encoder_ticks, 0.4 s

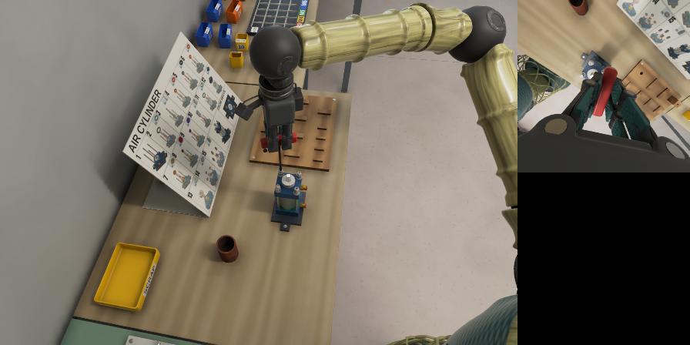R joints 125 44 83 100 -62 -103 -163, 677 -187 259, 0 0 -100, 65 -76 0, 17. Torso joints 453. Base. Camera 403 276 921, 33 -46 -83, -86 -51 -7
3469,2552,2996,3183,1342,875,190,17,453,0,0,2048

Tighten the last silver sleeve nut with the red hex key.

3516,2547,2930,3180,1370,906,608,0,453,0,0,2048
